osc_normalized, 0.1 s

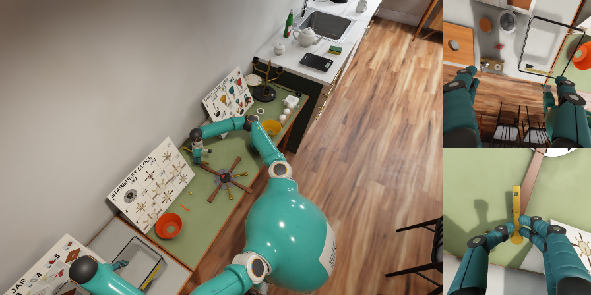R 565 -254 52, 1 1 -100, -23 97 0, 5, tips 0 -12 145, 12 11 146, -12 10 147. L 519 480 291, 0 0 -100, 0 -100 0, 126, tips 0 75 145, 12 -74 147, -12 -74 147. Base. Camera 102 470 1298, 24 -55 -80, -92 -40 0

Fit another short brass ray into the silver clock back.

[-0.147, 0.110, 0.001, -0.005, -0.003, 0.152, 1.00, 0.000, 0.000, 0.000, 0.000, 0.000, 0.000, 0.000, 0.000, 0.000, 0.000, 0.000, 0.000, 0.000, 0.000, 0.000, -1.00, 0.000, 0.000, 0.000, 0.000, 0.000, 0.000, 0.000, 0.000, 0.000, 0.000, 0.000, 0.000]
